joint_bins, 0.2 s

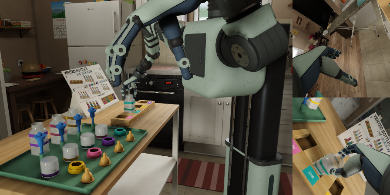R joints 149 61 -84 88 -56 -1 -45, 201 -664 127, -1 0 -100, 93 -36 -1, 43, tips 13 10 105, 20 66 105, 6 66 106, -9 36 47. L joints 153 -8 -77 119 -69 -18 -21, 386 407 395, 0 0 -100, -100 0 0, 81, tips 13 10 103, 18 -89 104, 3 -90 105, -11 -90 102. Torso joints 792. Base. Camera 483 730 442, -26 -94 -23, -96 27 -1

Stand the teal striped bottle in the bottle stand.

129 117 124 136 125 127 130 185 128 124 128 128 132 128 128 132 128 128 127 131 128 129 128 128 128 128 128 255 128 128 128 128 128 128 128 128 128 128 128 128 128 128 128 128
